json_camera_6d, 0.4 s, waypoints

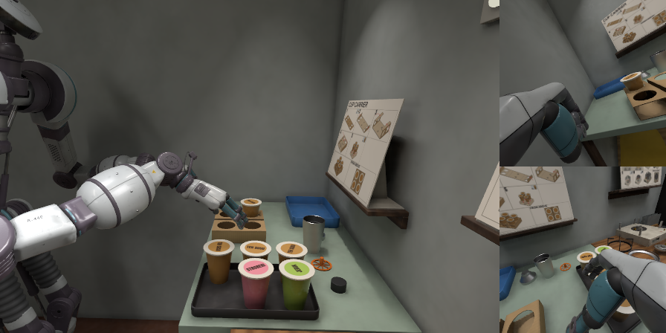R -71 162 936, 39 68 63, 75 16 -64, 108, tips 21 -7 153, 30 122 154, 6 122 154. L -286 106 1404, 51 81 28, -80 57 -20, 0, tips 30 -54 100, 26 -60 154, 8 -55 93. Base. Camera 1335, 2 -98 -22
{"right": {"position": [-0.071, 0.162, 0.936], "rotation": [0.535, -0.717, 0.446, 0.752, 0.163, -0.639], "gripper": 0.108, "thumb": [0.021, -0.007, 0.153], "index": [0.030, 0.122, 0.154], "middle": [0.006, 0.122, 0.154]}, "left": {"position": [-0.286, 0.106, 1.404], "rotation": [0.319, 0.126, -0.939, -0.801, 0.566, -0.196], "gripper": 0.000, "thumb": [0.030, -0.054, 0.100], "index": [0.026, -0.060, 0.154], "middle": [0.008, -0.055, 0.093]}, "base": [0.000, 0.000, 0.000]}

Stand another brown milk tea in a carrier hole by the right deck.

{"right": {"position": [-0.095, 0.194, 0.838], "rotation": [0.537, -0.716, 0.447, 0.752, 0.165, -0.638], "gripper": 0.108, "thumb": [0.021, -0.007, 0.153], "index": [0.030, 0.122, 0.154], "middle": [0.006, 0.123, 0.154]}, "left": {"position": [-0.286, 0.106, 1.404], "rotation": [0.321, 0.128, -0.938, -0.801, 0.566, -0.197], "gripper": 0.000, "thumb": [0.030, -0.055, 0.100], "index": [0.025, -0.059, 0.153], "middle": [0.008, -0.055, 0.093]}, "base": [0.000, 0.000, 0.000]}
